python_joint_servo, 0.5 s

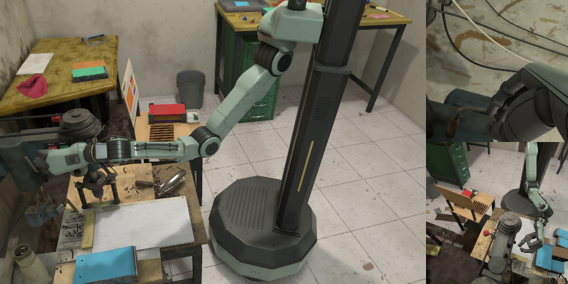R joints -47 42 72 -49 -45 -26, 757 491 849, 88 -36 -31, 42 89 17, 8, tips 19 42 148, 31 70 150, 8 70 150, -13 49 80. Torso joints 379. Base. Camera 60 1142 1561, 16 -77 -62, -97 -23 3
arm.servo_j([-0.821, 0.726, 1.254, -0.859, -0.782, -0.461])
arm.gripper.move(0.008)
arm.move_thumb(0.019, 0.042, 0.148)
arm.move_index(0.031, 0.070, 0.150)
arm.move_middle(0.008, 0.070, 0.150)
arm.move_ring(-0.013, 0.049, 0.080)
torso.move(0.379)
base.move(0.000, 0.000, 0.000)

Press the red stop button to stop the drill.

arm.servo_j([-0.779, 0.701, 1.299, -0.800, -0.767, -0.519])
arm.move_thumb(0.020, 0.042, 0.148)
arm.move_middle(0.008, 0.070, 0.151)
base.move(0.000, 0.000, -0.001)
